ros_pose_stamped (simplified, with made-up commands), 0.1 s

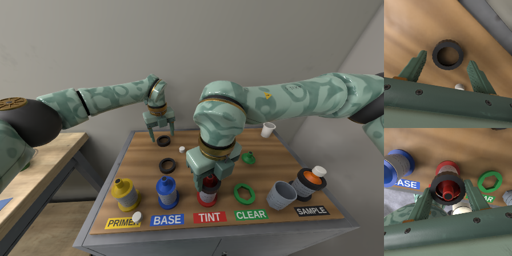R 356 -61 107, 0 0 -100, 43 -90 0, 58. L 603 98 52, 0 1 -100, 42 -91 -1, 74. Base. Camera 180 -5 420, 79 -4 -62, -6 -100 0
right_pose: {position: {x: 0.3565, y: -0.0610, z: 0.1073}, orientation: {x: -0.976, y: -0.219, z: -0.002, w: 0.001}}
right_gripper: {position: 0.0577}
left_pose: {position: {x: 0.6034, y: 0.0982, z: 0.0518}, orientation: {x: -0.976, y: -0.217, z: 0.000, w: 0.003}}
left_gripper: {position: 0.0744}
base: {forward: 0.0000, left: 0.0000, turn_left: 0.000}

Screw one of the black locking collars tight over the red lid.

right_pose: {position: {x: 0.3567, y: -0.0610, z: 0.1095}, orientation: {x: -0.976, y: -0.219, z: -0.002, w: 0.001}}
right_gripper: {position: 0.0476}
left_pose: {position: {x: 0.6032, y: 0.0983, z: 0.0519}, orientation: {x: -0.976, y: -0.217, z: 0.000, w: 0.003}}
